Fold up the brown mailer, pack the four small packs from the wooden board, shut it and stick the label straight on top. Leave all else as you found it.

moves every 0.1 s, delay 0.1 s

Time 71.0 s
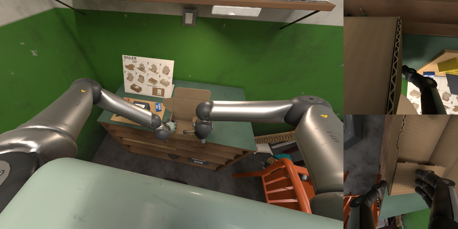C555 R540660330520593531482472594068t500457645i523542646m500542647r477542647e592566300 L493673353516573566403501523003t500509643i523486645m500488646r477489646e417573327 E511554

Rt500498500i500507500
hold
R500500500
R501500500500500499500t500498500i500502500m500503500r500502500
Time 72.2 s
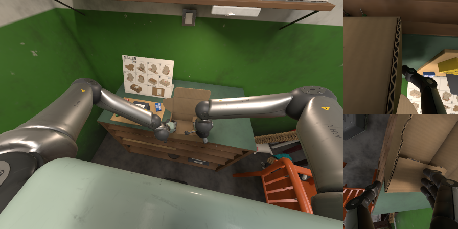C555 R543660332521593531470476593092t500445645i523557647m500554647r477554647e591559302 L492673353516573566403501523003t500509643i523486645m500488646r477489646e416573327 E511554

R505500499500492498500t500495500i500504500m500505500r500505500
R505500500500492498500t500497500i500501500m500502500r500502500
R505500502501491498500t500496500i500502500m500503500r500503500
R505500504501489498500t500500499i500497500m500499500r500499500
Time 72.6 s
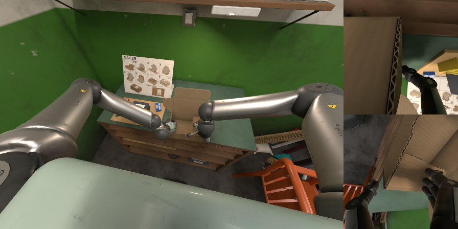C555 R545660332520592533459477588100t500441645i523561647m500558647r477558647e592557302 L492673353516573566403501523003t500509643i523486645m500488646r477489646e416572327 E511554

R504500505502488499500t500501500
R504500506503489500500t500504500m500498500
R503500506503490500500i500495500m500497500r500497500
R502500506504490500500t500506501i500496501r500498500
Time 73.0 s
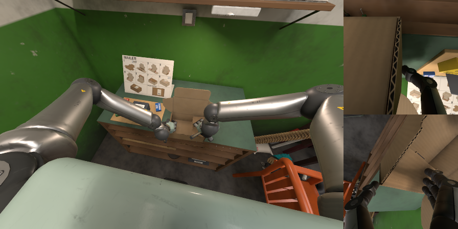C555 R546660334516591539444476579099t500441645i523559646m500558647r477558647e597556299 L492673353516573566403501523003t500509643i523486645m500488646r477489646e416572327 E511554

R501500506504491500500t500517501i500491502m500492501r500492501
R500500505504491500500t500521500i500489501m500490501r500490501e510497495
R500500505504491500500t500528497i500484500m500485500r500485500e509496495
R501500506504490501500t500517498i500489500m500490500r500490500
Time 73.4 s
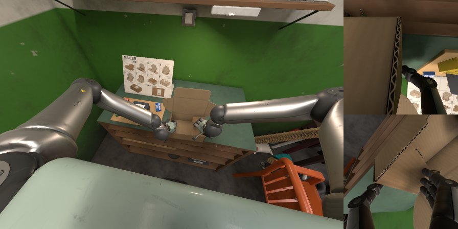C555 R546660338510588546433472569078t500454646i523553648m500550648r477551648e602555296 L492673353516573566403501523003t500509643i523486645m500488646r477489646e416572327 E511554

R501501506505489501500t500518496i500486499m500488499r500488499
R501500508508485501500t500514496i500489499m500491499r500491499
R500501510510478501500t500515496i500483498m500485498r500485498e524497480
R499500512512475501500t500515496i500484498m500486498r500486498e526500477
